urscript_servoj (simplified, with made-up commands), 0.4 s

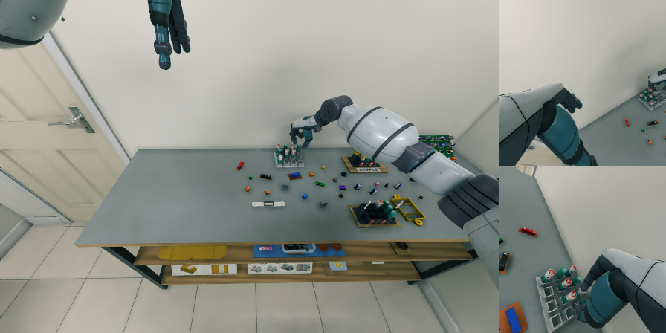R joints 82 42 -59 79 68 -58 -13, 882 -254 123, 7 -9 -99, 77 64 0, 15, tips 21 33 153, 23 84 155, 8 54 92. L joints 111 42 -50 113 69 -111 57, 656 159 552, 0 1 -100, -100 0 0, 119, tips 21 14 152, 30 -130 154, 6 -130 154. Torso joints 496. Base. Camera 188 -1 647, 72 -1 -70, -2 -100 0
right: servoj([1.4271, 0.7404, -1.0312, 1.3728, 1.1936, -1.0133, -0.2215])
right: rq_move(222)
right: set_thumb([0.021, 0.033, 0.153])
right: set_index([0.023, 0.084, 0.155])
right: set_middle([0.008, 0.054, 0.092])
left: servoj([1.9309, 0.7362, -0.8758, 1.9740, 1.2035, -1.9417, 0.9993])
left: rq_move(0)
left: set_thumb([0.021, 0.014, 0.152])
left: set_index([0.030, -0.130, 0.154])
left: set_middle([0.006, -0.130, 0.154])
set_torso([0.496])
set_base([0.000, 0.000, 0.0000])

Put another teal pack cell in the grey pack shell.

right: servoj([1.4516, 0.6957, -1.0561, 1.3043, 1.2253, -0.9899, -0.2908])
right: rq_move(221)
right: set_thumb([0.022, 0.033, 0.153])
right: set_index([0.023, 0.083, 0.155])
left: servoj([1.9320, 0.7365, -0.8740, 1.9739, 1.2050, -1.9420, 0.9997])
set_base([0.000, 0.000, 0.0002])
